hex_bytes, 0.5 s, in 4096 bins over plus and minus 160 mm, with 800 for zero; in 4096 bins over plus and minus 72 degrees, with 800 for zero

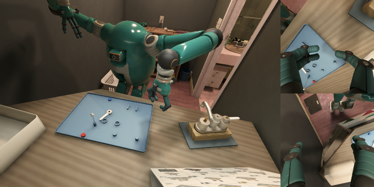R -427 235 870, 1 100 0, 83 -1 -55, 126, tips 0 -75 146, 12 74 147, -12 74 147. L 112 412 435, 1 100 6, 53 4 -85, 36, tips 0 27 130, 12 -26 131, -12 -26 131. Base. Camera 545, 4 63 78, 100 -7 0

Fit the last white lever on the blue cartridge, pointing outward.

8008008008008008000008008008008008008008008008003C042697D7DF7E7711B4D800800800800800800800800800800800800
